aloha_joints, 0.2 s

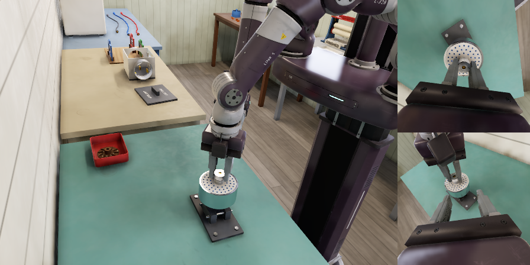R joints -2 -3 86 92 142 52 2, 414 -67 195, 64 51 -57, 63 -78 1, 60. L joints -21 46 26 74 -1 34 61, 488 30 147, 0 1 -100, -64 77 1, 27. Torso joints 826. Base. Camera 863 479 620, -48 -71 -52, -85 53 6
[-0.359, 0.796, 0.456, 1.295, -0.010, 0.597, 1.062, 0.29, -0.041, -0.052, 1.509, 1.606, 2.476, 0.903, 0.043, 0.64, 0.826, 0.000, 0.000, 0.000]

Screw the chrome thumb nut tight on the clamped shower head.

[-0.358, 0.793, 0.459, 1.297, 0.002, 0.597, 0.605, 0.01, -0.041, -0.052, 1.510, 1.607, 2.477, 0.903, 0.043, 0.64, 0.826, 0.000, 0.000, 0.000]
